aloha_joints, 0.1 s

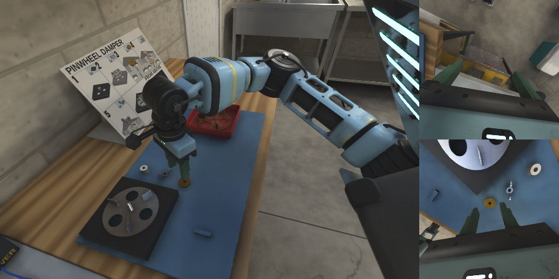R joints 149 50 -102 94 -75 95 -4, 549 -295 81, 1 1 -100, 74 -67 0, 47. L joints 137 42 -65 114 -67 115 -101, 421 192 167, 0 0 -100, 0 100 0, 110. Torso joints 270. Base. Camera 414 64 510, 10 -74 -67, -99 -10 -4
[2.398, 0.737, -1.141, 1.991, -1.164, 2.009, -1.760, 1.00, 2.593, 0.867, -1.773, 1.647, -1.305, 1.650, -0.074, 0.42, 0.270, 0.000, 0.000, 0.000]

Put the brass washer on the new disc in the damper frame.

[2.397, 0.737, -1.141, 1.991, -1.164, 2.009, -1.761, 1.00, 2.567, 0.904, -1.783, 1.690, -1.328, 1.625, -0.070, 0.42, 0.270, 0.000, 0.000, 0.000]
